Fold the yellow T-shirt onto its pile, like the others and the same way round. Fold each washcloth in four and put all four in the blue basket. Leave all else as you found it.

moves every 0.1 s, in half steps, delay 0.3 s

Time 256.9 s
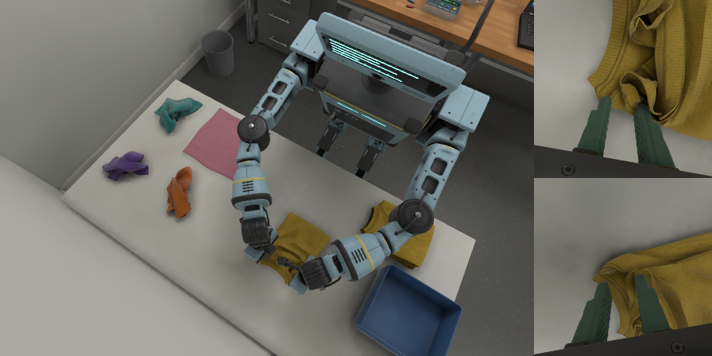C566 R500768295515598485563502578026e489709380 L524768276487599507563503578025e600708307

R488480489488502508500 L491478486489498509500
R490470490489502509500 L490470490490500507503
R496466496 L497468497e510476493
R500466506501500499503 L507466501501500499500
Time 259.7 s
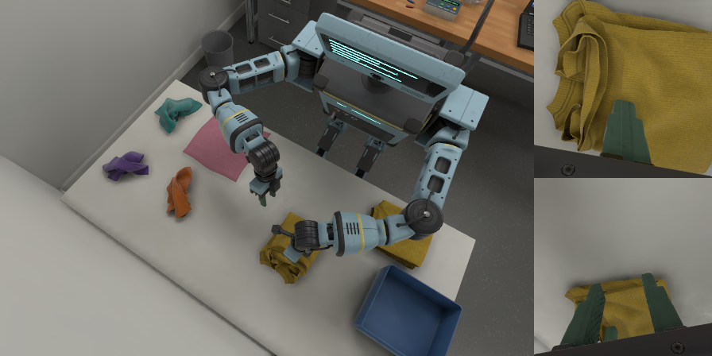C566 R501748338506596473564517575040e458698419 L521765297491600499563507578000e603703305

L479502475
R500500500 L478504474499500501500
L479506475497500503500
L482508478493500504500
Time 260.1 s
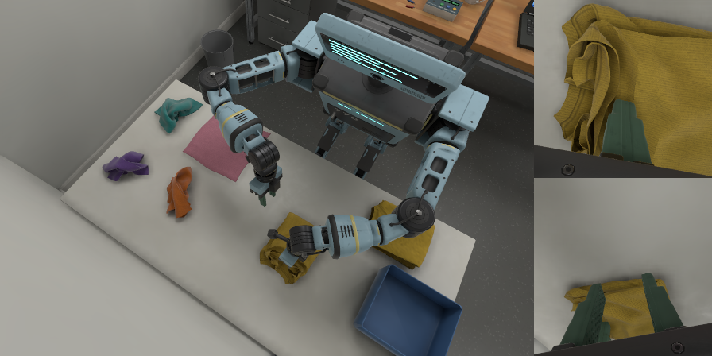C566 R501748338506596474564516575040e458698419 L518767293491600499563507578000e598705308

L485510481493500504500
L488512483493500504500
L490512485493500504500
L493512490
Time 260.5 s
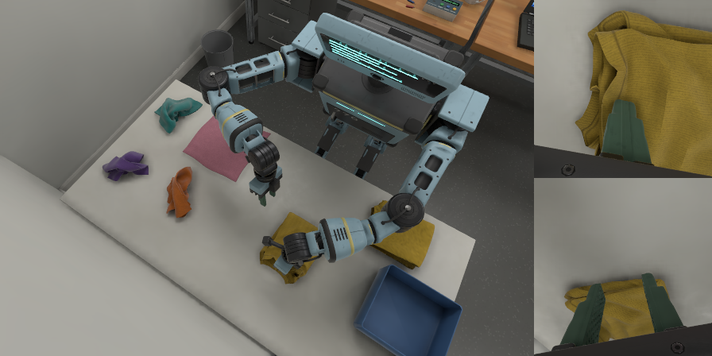C566 R501748338506596474564516575040e458698419 L513768288489599497563509577000e593706311

L494508495499500501510
L497494497501500501507
L500478497503500503503
L504458496
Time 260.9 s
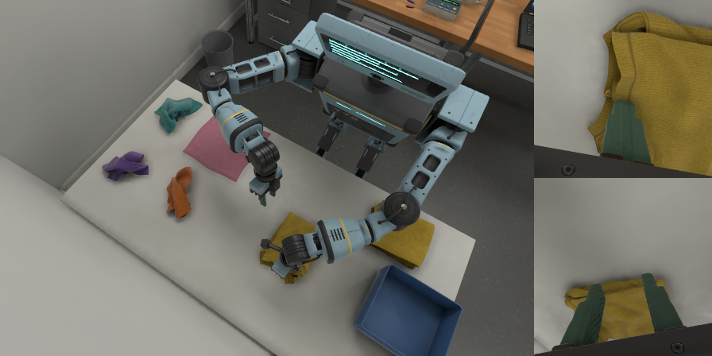C566 R501748338506596474564516575040e458698419 L511770285486599493562514577000e591708313

L507444498503500503507e516466485
L508446500502500504500e519466482
L514456499500500503509
L526466505500500503500
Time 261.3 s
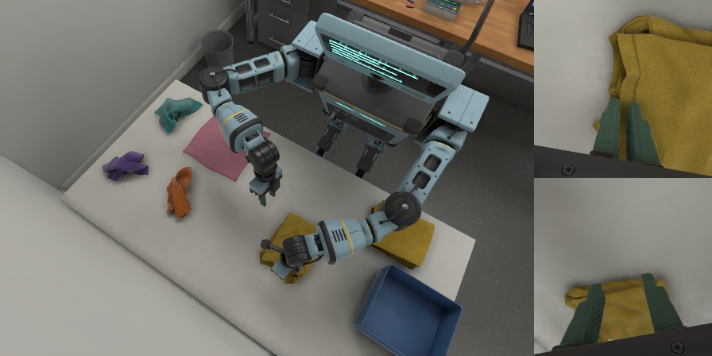C566 R501748338506596474564516575040e458698419 L511766284485599494562514577008e592706312

L540472510502500504509
L556476516502500504500
L567480524500500503509
L575486528500500503500e588486467
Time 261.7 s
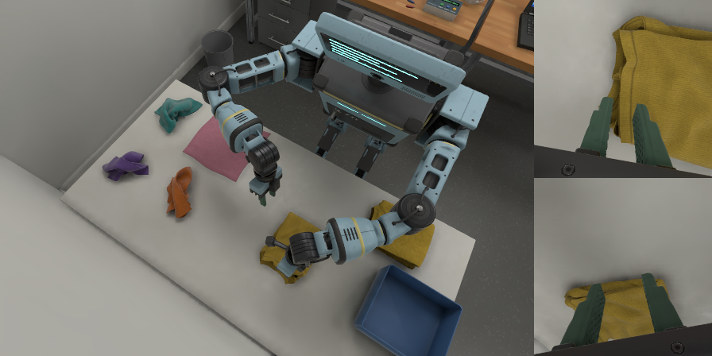C566 R501748338506596474564516575040e458698419 L514756285482598495562515577022e599700307

L573488527500500503500
L546494518
L516498507
hold
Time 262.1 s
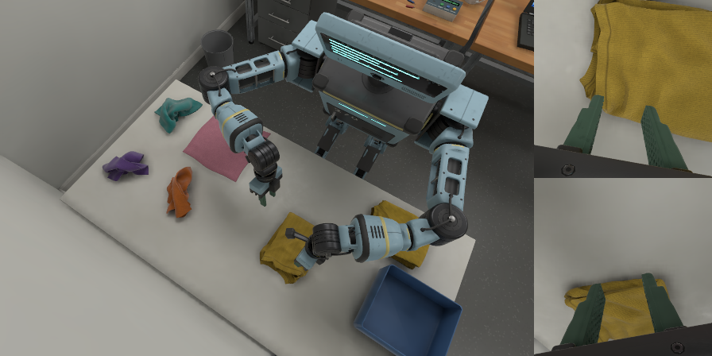C566 R501748338506596474564516575040e458698419 L528751289479598494561518577040e617697299

hold
R514510494 L509510511
R531520488500498500500 L519518523503498500500
R542528484501496501500 L529524530503496500500
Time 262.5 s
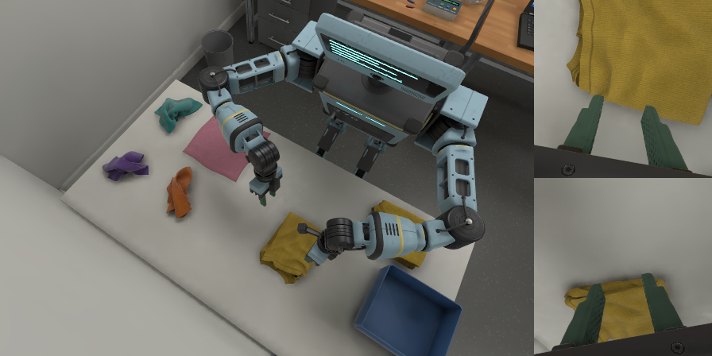C566 R501748338506596474564516575040e458698419 L534750292478597494561518577040e623696297

R546532480501496501500 L534526534501496499500
R553534478500496500500 L537528540501496499500
R554536477499494501500 L537530543503496500500e534508496
R553536478 L535530541503494500500
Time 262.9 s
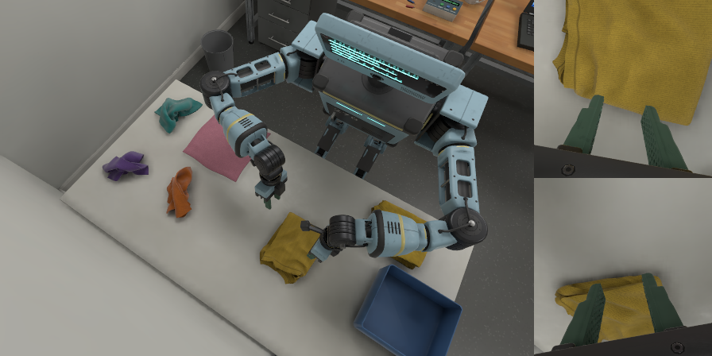C566 R507752336506596474563516576040e460700414 L538754296479598495560517578040e627698297

R549534480500496500500 L534528537
R542528484500496500500 L528524532503498500500
R532522486500496500500 L521520525503498500500
R519512491 L512512517501498499500
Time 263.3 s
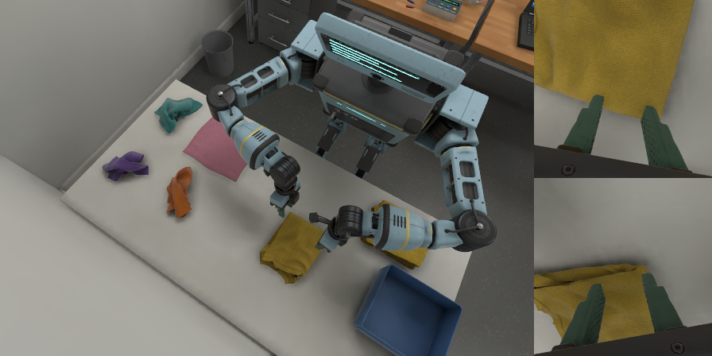C566 R518759331506597475560517578040e465704404 L546760304479598495557516580040e634700296

hold
hold
hold
R499514501 L497514497
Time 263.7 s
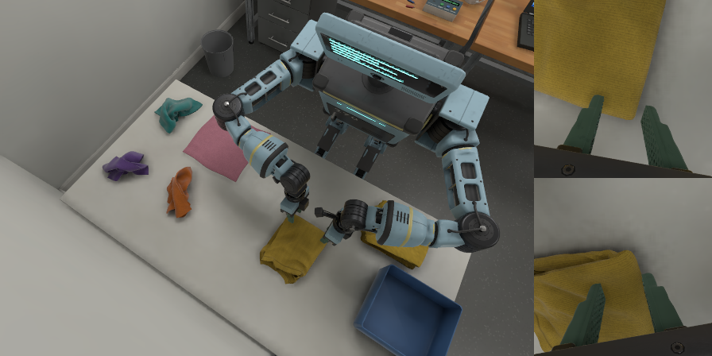C566 R526764328507597475558516580040e469707399 L551764310479598496556515582040e637703296

R497528503 L496526496
R497534503 L496532496
R499528501 L494528497
R500518503 L496518499
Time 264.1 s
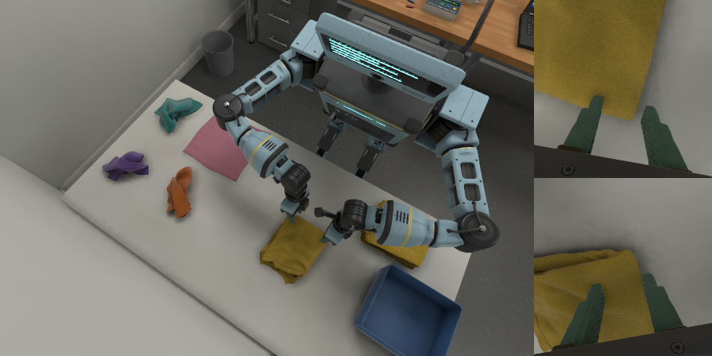C566 R526765328507597475558516580040e469707399 L551765310480598496556515582040e637703296

hold
hold
hold
L500502500
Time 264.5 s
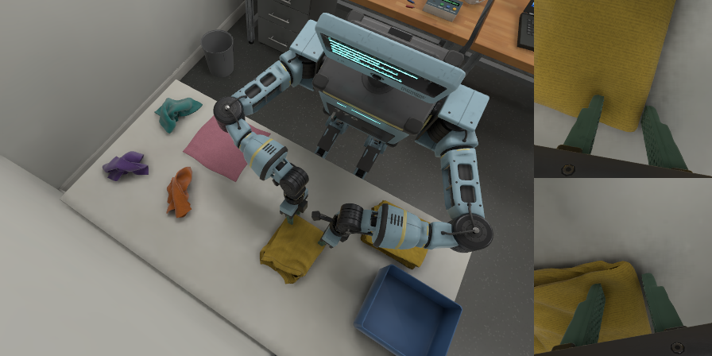C566 R525771328507597475558516580040e469711399 L550771309480598496556515582040e636706296

R500504497 L500504500
R500506497 L500506500
R501506499 L499506499
R500506500 L499506499
R500506500 L500506500
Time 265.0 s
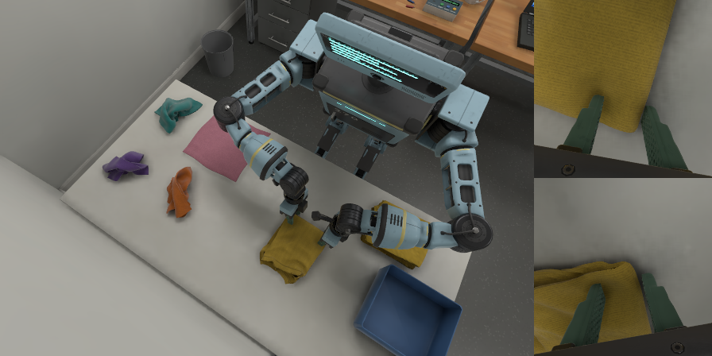C566 R525772328507597475558516580040e469711399 L550772309480598496556515582040e636707296

R501506499 L500506500
L499506499
R500504500
R500504500 L500504500
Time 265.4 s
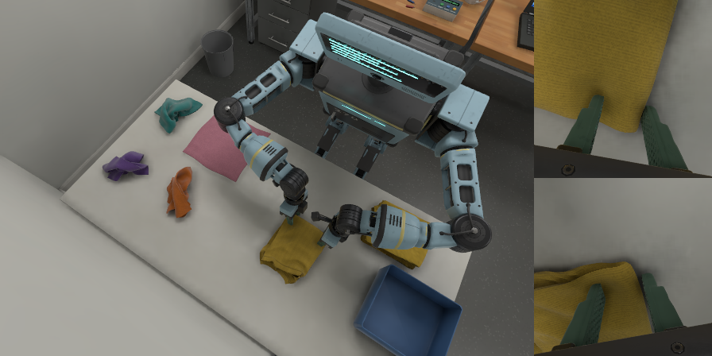C566 R525773328507597475558516580040e470712399 L549773309480598496556515582040e635707296

R500506497500500500495 L499506499500500500492
R498504496 L498506496
R497504494501500499490 L497504494500500500490
R496504493 L497504494
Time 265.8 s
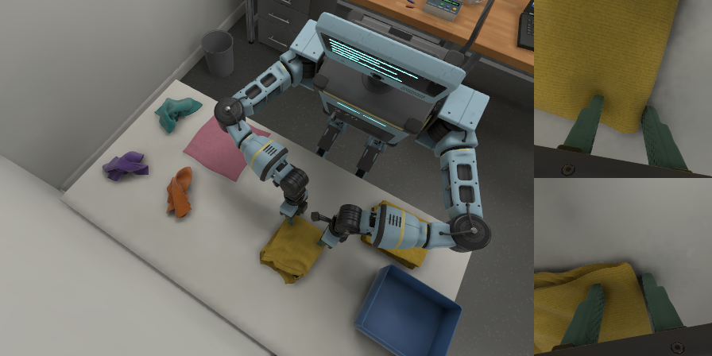C566 R525773328507597475558517580040e470712399 L549773309479598496556515582040e635708296

R496506496503500500496 L497506494501500499494
R496504496 L496506493
R496506496500500500493 L496506493501500499493
R494506495 L496504493
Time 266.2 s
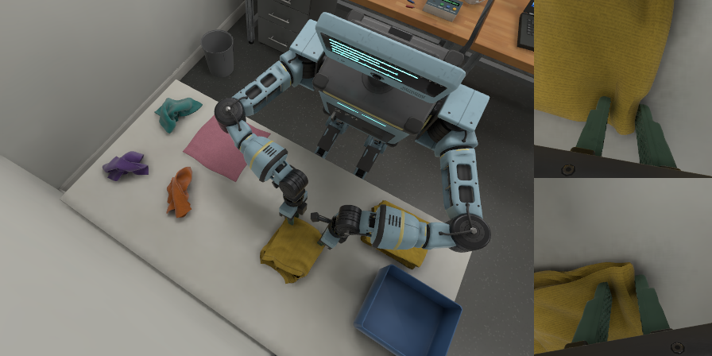C566 R525773327507596475558517580026e470712399 L549773308479598496556516581027e635708296

R494506495500500500493 L497506494500500500493
R494504495 L497506492
R496506493503500500495 L497506492501500499493
R494506492 L497506492501500499493
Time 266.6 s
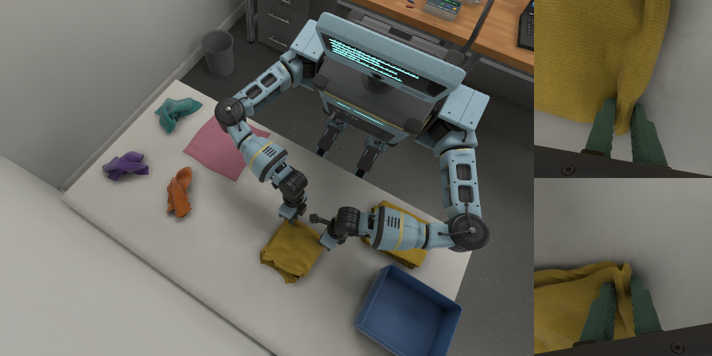C566 R524773326507596474558517580017e470712399 L548773307479598496556515582017e634708296

L498506493500500500495
R494506497 L498506496499500499495
L498508496500500497495
hold
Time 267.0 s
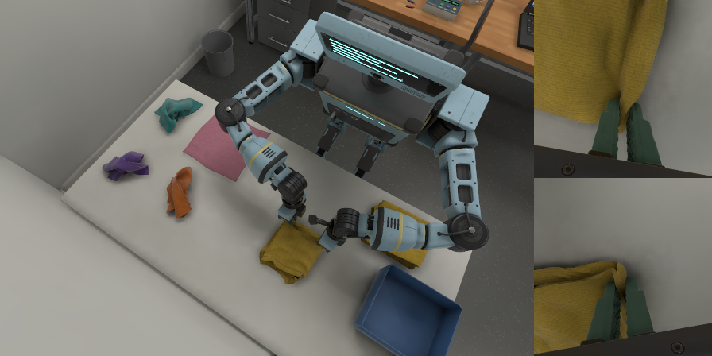C566 R524772325507597475558516580008e471711398 L547772306479598496556515581009e634708296

L500506497
L501506499500498500500
hold
hold
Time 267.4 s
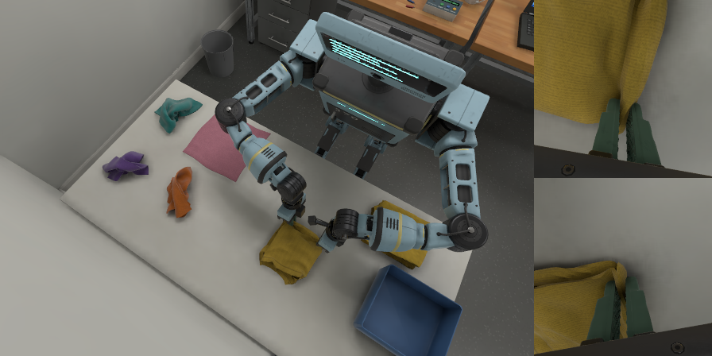C566 R523772324507597475558516580008e471711398 L547772306480598496556515581009e633708296

L500508497
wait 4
L501506499
hold
L500508497
hold
hold
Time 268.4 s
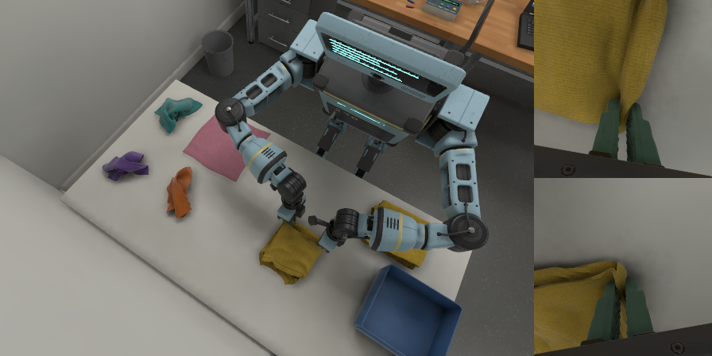C566 R523772324507597475558516580008e471711398 L547772306479598496555515582009e633708296

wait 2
R497508497
hold
R497506500
R497506500 L501506499
hold
L500508497
R497508500
hold
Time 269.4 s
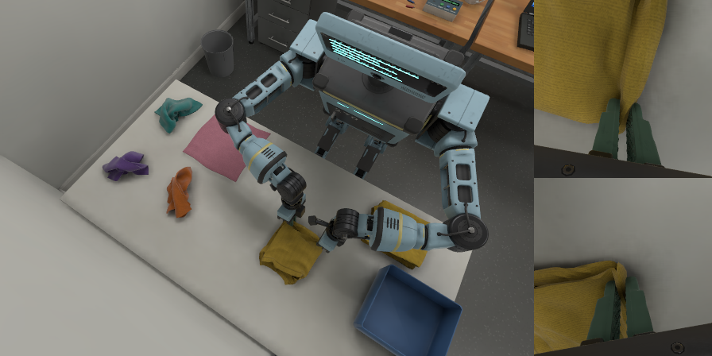C566 R523772324507597475558516580008e471711398 L547772306479598496555515582009e633708296

hold
hold
hold
L501506499
hold
L500508497
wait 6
L501506499
hold
L500508497
hold
hold
hold
hold
R497506500
hold
hold
R499508499 L501506499
hold
hold
hold
hold
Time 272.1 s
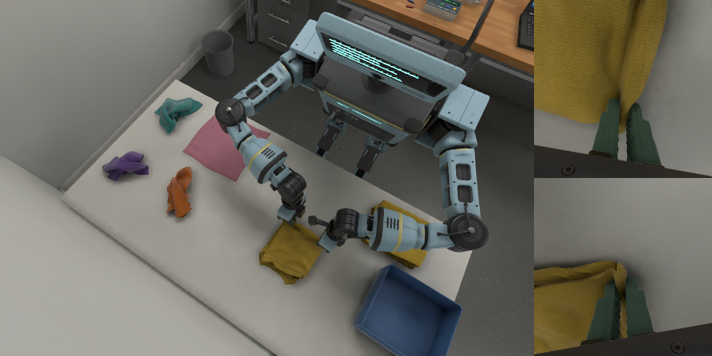C566 R523772324507597475558516580008e471711398 L547772306479598496555515582009e633708296

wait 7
R493496496 L497496494501502499507
R491484492501502499497 L494484492501502499504
R490474490 L491474489501502499500
R491468489501502499500 L491468489501502499490
R490464490 L493464490503502497500
R491462492503502500500 L493462490503502497500
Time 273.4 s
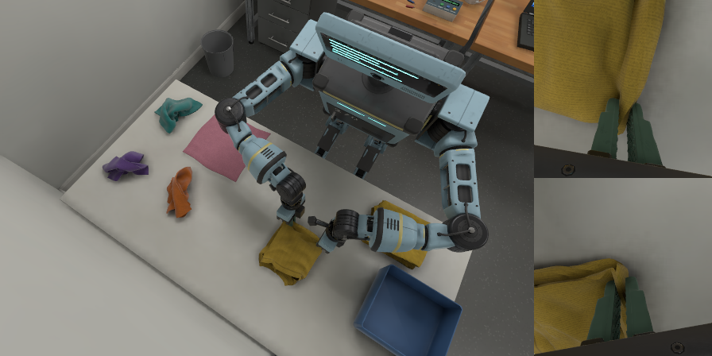C566 R522771323508597476558516580007e471711398 L546771305480598497556514581010e633707296

R494458492504502498500 L494458492501502499500
R496456493 L496456493501502499500
R497452494503500497500 L496452496503502497500e492470500
R496448496 L496448496504502496500
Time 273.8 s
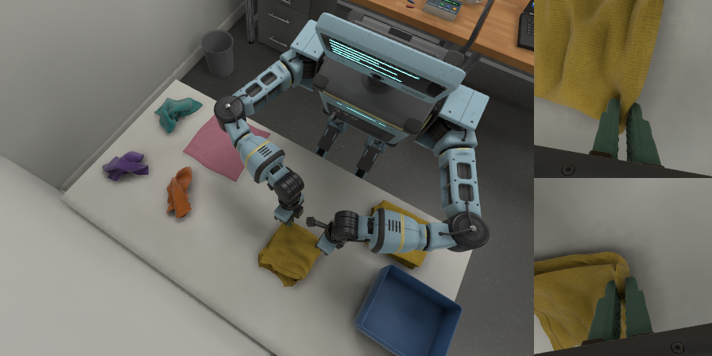C566 R520763321508597477559514579007e471707397 L544763303481598499558512581009e631704296

R497446497503500497500 L497444497
R497442497504500498500 L497444497503500497500
R500440497506500497500 L498440496504500496500
R500438497 L500438497506500497500
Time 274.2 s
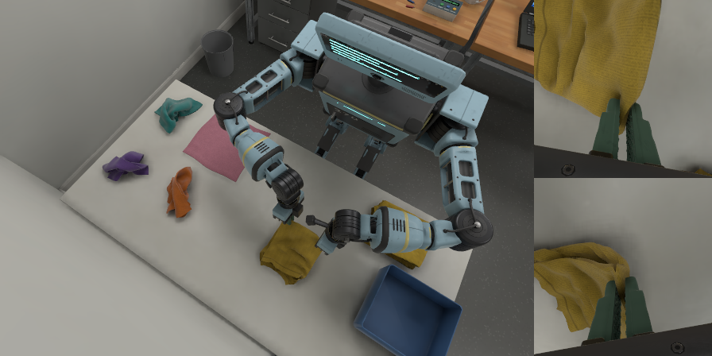C566 R520752320510597479560511579007e471702396 L543752302483599501559509580009e629698296

R499440499503500497500 L499440499506500497500
R499440499504498496500 L499442501504500496500e489464506
R501444501506494497500 L501444501503496497500
R506446503504490498500 L507444504503490497500
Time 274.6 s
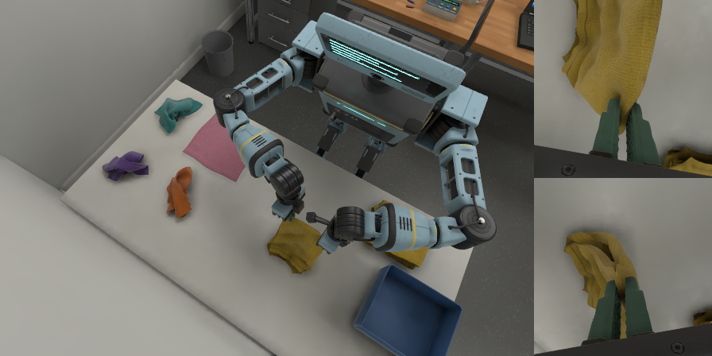C566 R519739320512598482560508580007e472696395 L543739301485599504559506581009e628692297

R514448505504482498500 L522446515503482497500
R521444506501478499500 L533444526501478499500
R532450510501476499500 L545450534504476498500
R537458510504474498500 L551458539504476498500
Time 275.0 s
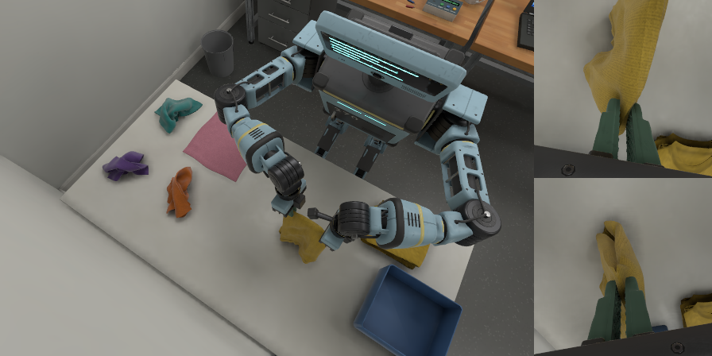C566 R520727320515598486557504582007e474689394 L543727301487599506556502583009e626685298

R534472510504476498500 L551472536503476497500e545478501
R533484509501476499500 L545486534503476497500
R533494509500474500500 L541492532501476499500
R531496507500474500500 L538494530500474500500
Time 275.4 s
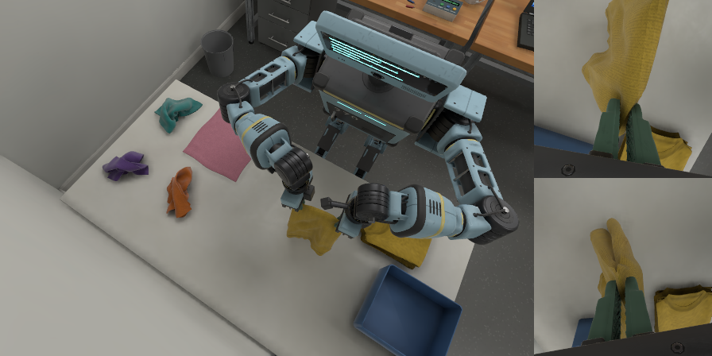C566 R526716322518598491541501591007e477684391 L553716309487599505541501591009e634680298

R533498506500476500500 L538498530501474499500
R533500506500476500500 L537498531501476499500
R533500506500476500500e515496487 L535498530500476500500
R533498506500476500500e515494487 L535498527500476500500
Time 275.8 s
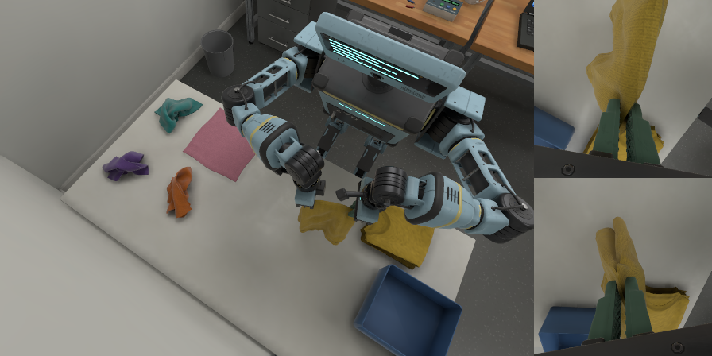C566 R533713324520598495523501597007e480684388 L562713316487599503523500597008e642678298

R531498505500476500500e516498485 L533498526501476499500
R531498505501476499500e518500484 L532498527501478499500
R531498505501478499500 L532498527500478500500
R531498505500480500500 L531498526500478500500
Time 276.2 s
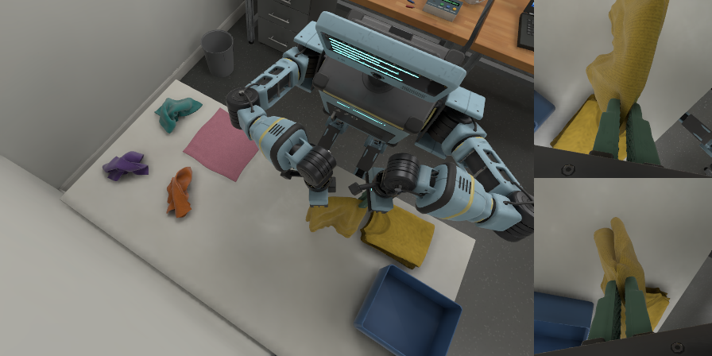C566 R541713325520598498504501600007e484683385 L570713322486599501505500600008e649676299

R531500505500480500500 L529500524500480500500
R530500503500480500500 L526498525500480500500
R528500502500480500500 L525498523501480499500
R526500502500482500500 L525500520501482499500
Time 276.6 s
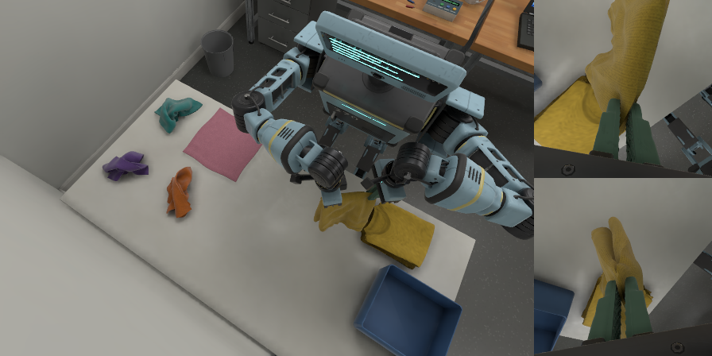C566 R547713326521598502488501599007e488683382 L577713328486599499488499599008e654674300

R526500502500484500500 L523500519499484499500e516484509
R526500502500484500500 L520498519499484499500e514484508
R524498503500486500500 L520498519500484500500
R521498501500486500500 L519500518500486500500
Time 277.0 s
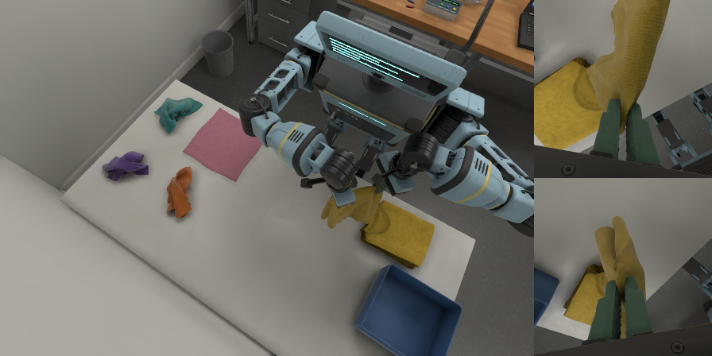C566 R554713327520598505473500596007e493683379 L583713333487599497474499596008e658673301

R520500502500486500500 L516500515501488499500
R517500502500490500500 L513500512501490499500
R510500501500494500500 L509500508500494500500
hold
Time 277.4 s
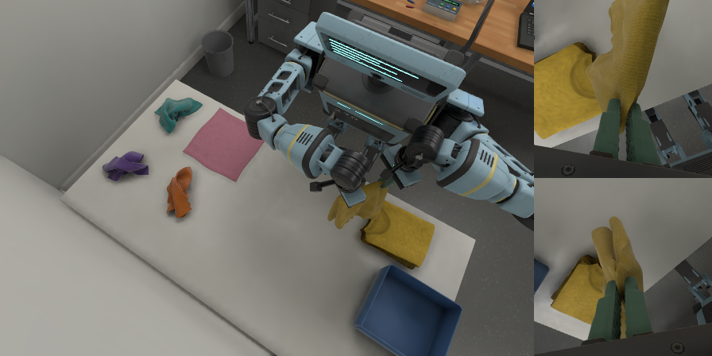C566 R559713327520598508463500593007e497683376 L587713337487599495463500593008e661670303

L500500500500498500500
hold
hold
hold
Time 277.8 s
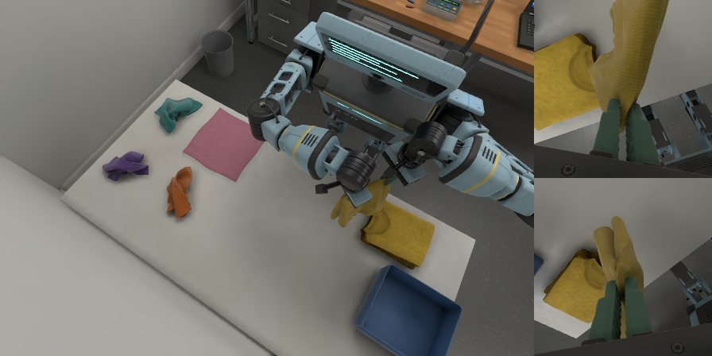C566 R562713328519598509458500591007e499683375 L589713339488599495459500591008e662670303

hold
hold
hold
hold
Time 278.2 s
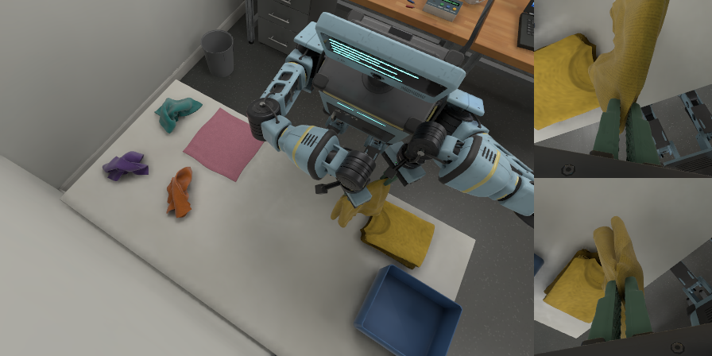C566 R561713328519598509458500591007e499683375 L589713339488599495458500591008e661670303

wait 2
R499500501 L499498501
R494500503 L494498503500500500500 B500502502
R489500506500502500500 L489500506500502500500 B500503504
R485500510 L486502506 B501505506
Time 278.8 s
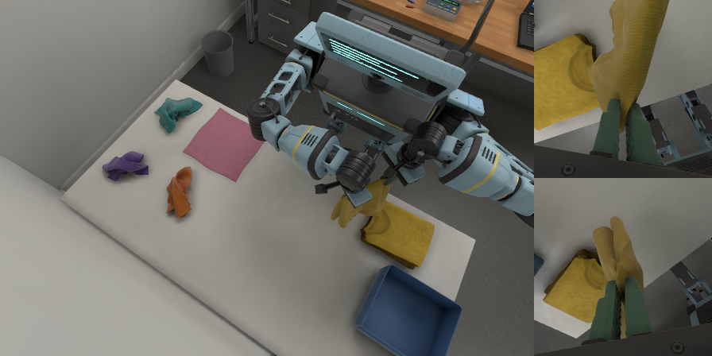C566 R561713328519598509458500591007e499683375 L589713339488599495458500591008e661670303

R479500513500502500500 L481500509500502500500 B501506508
R475500515500504500500 L476500511500504500500 B501508510
R471500519500504500500 L474500514500504500500 B501509511
R467500521500504500500 L471500517500504500500 B502510512
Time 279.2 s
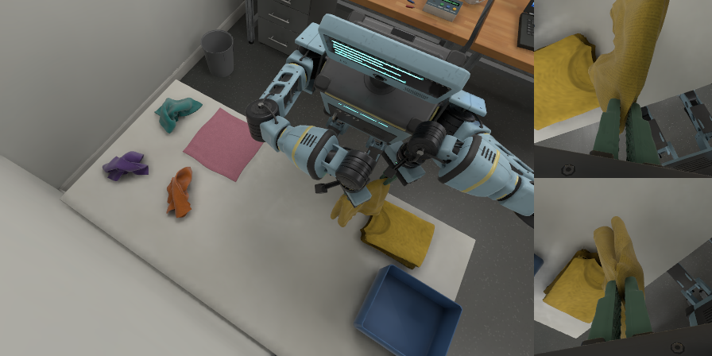C566 R561713328519598508458501591007e498683375 L589713339488599495458500591008e661669303

R464500524500506500500 L465500520500506500500 B502511514
R460500526500506500500 L461500518501506501500e455486502 B502513516
R457500528500506500500 L460500520501506501500e453484503 B502514517
R456500530501508501500 L458500521500506500500 B502514517
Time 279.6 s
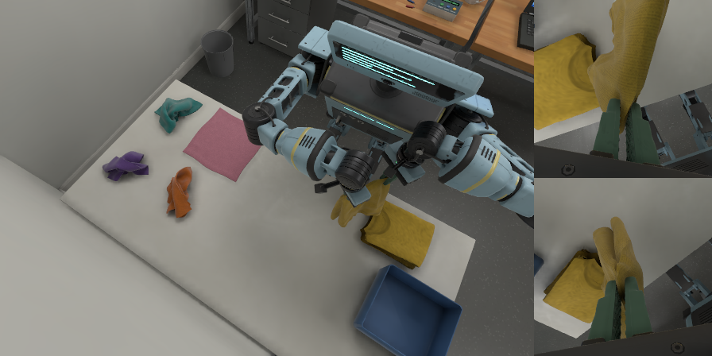C566 R561713328519598508458501591007e495684372 L589713339488599494458500591008e660667301

R452500531501508501500e453496536 L454500523500506500500 B502514518
R447500533500506500500e455498540 L451500526500508500500 B502515519
R447498533500506500500 L453498527499508501500 B502516520
R450498533500508500500 L453500524499508501500 B502516520
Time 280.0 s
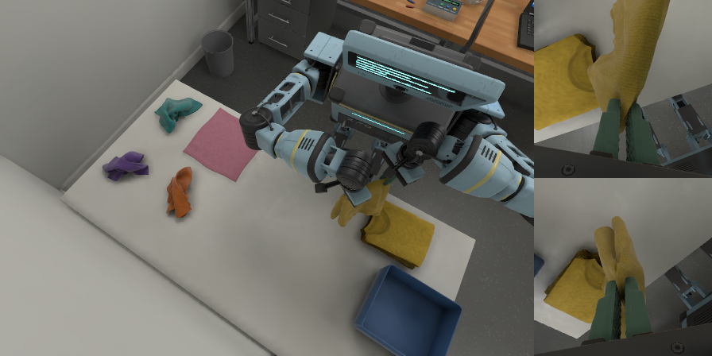C566 R561713328519598508459501591007e493686369 L589713339488599495458500591008e660664300

R449502534501508501500 L453502524500508500500 B502516520
R448500536500508500500 L450498527500508500500 B503516520
R449500534500508500500 L450500527501508501500 B503516520
R449500532500508500500 L453500524501506501500 B502516519
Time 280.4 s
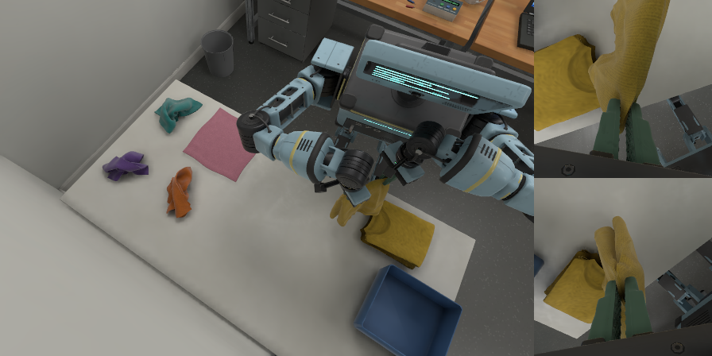C566 R561713328519598508459501591007e491686367 L588713339488599494459500591008e660662300

R452500531501506501500 L456500524500506500500 B502516519
R453498533503506500500 L456498524499508501500e452490516 B502515518
R456500530501506499500 L457500523499508501500 B502514518
R457500528500506500500 L458500521500506500500 B502513516
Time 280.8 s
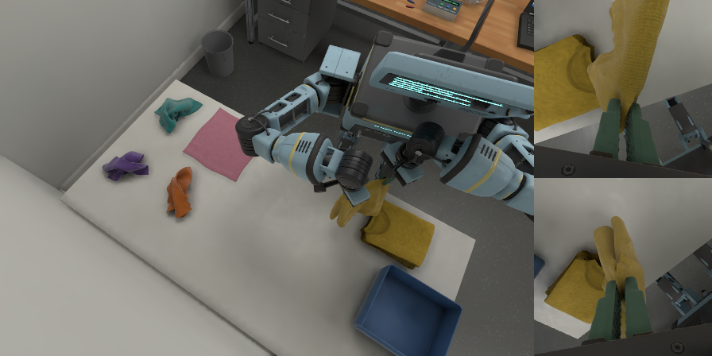C566 R560713328519598507459501591007e491688366 L588713339488599495458499591008e660661301

R460498526500506500500e472496542 L463500520500504500500 B502512515
R464500524500506500500 L467500518500504500500 B501511514
R467500521500504500500 L471500517500504500500 B501510513
R472500518501504501500 L474500514500504500500 B501509511
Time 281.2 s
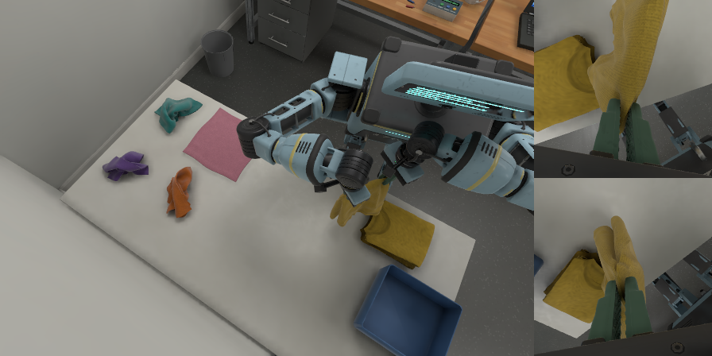C566 R561713328519598508459501591007e491690365 L588712339488599495459500591008e661659303

R476500514501504501500 L478500509500504500500 B501508509
R481500512 L482500508 B501506507
R485500510500502500500 L488500508500502500500 B501504505
R490500507 L490500507 B501503504
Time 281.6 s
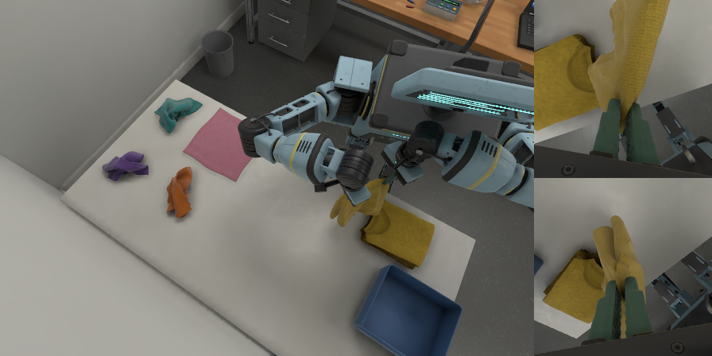C566 R561713328519598508459500591007e492690365 L588713339488599495459500591008e662660304

R494500503 L494500503
hold
hold
hold
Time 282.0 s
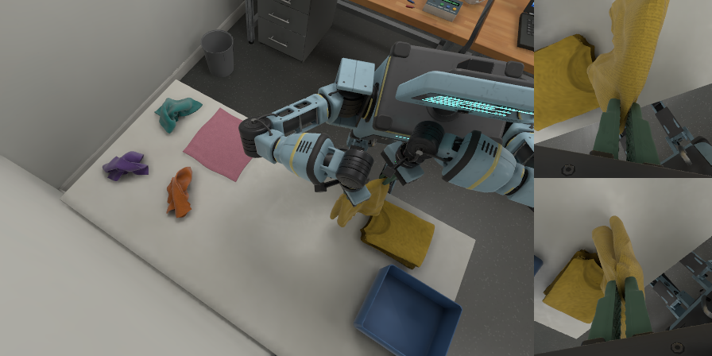C566 R561713328519598508459501591007e493691365 L588713339488599495459500591008e663660305

hold
hold
hold
hold
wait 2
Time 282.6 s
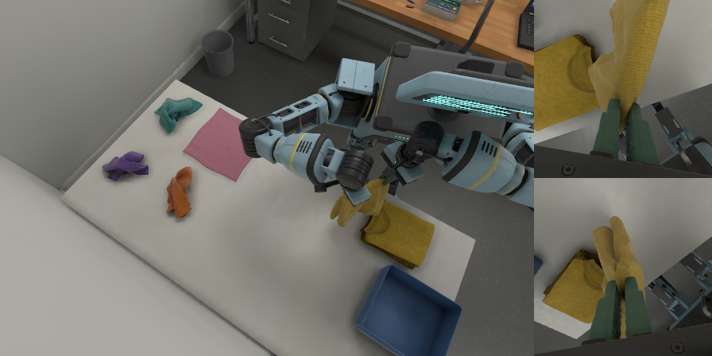C566 R561713328519598508459500591007e493691365 L588713339488599495459500591008e663660305

hold
B499501501
B497507505
B493515511
B489523517
B487527521
B486528521
B487526519
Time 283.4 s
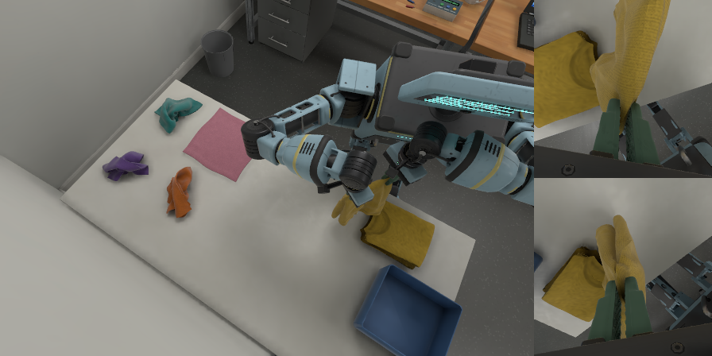C566 R564713328519598509457501590007e497691364 L592713339488599495457500590008e667660306

B490520515
B494512510
hold
hold
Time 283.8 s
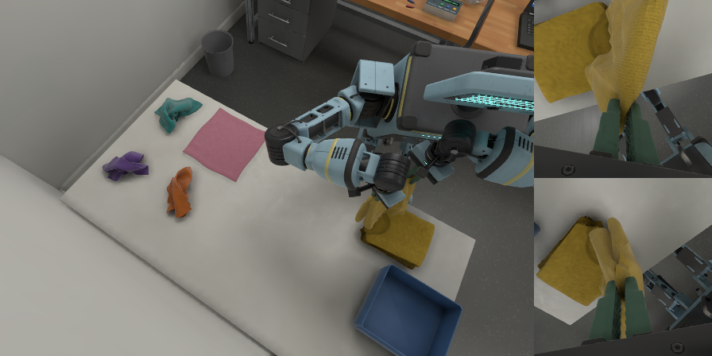C566 R583713327518598510452500588007e513691358 L610713340488599494452500588008e687660311

hold
hold
hold
hold
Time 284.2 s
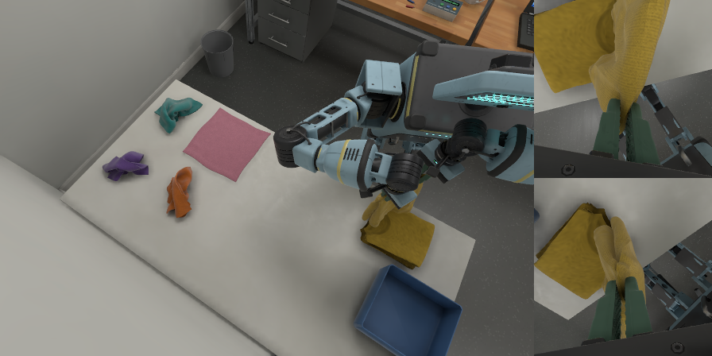C566 R588713327518598510450500587007e517691357 L615713340488599494450500587008e692660313

hold
hold
hold
hold
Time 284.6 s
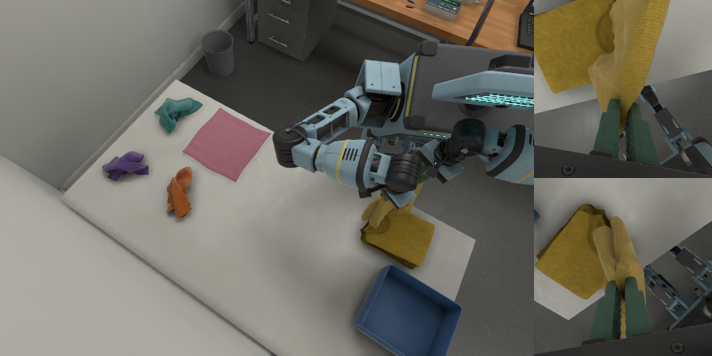C566 R588713327518598510450500587007e517691357 L614713340488599494450500587008e691660313

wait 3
R501500496501496501500 L497500500501496501500
R501500493504492504500e511486488 L496500499504492504508
R501502490506488505500 L494502497507490504500
R502502489509486505500e514484483 L493502496509488505505
R501502487509486505500e516480482 L491502497509486505500
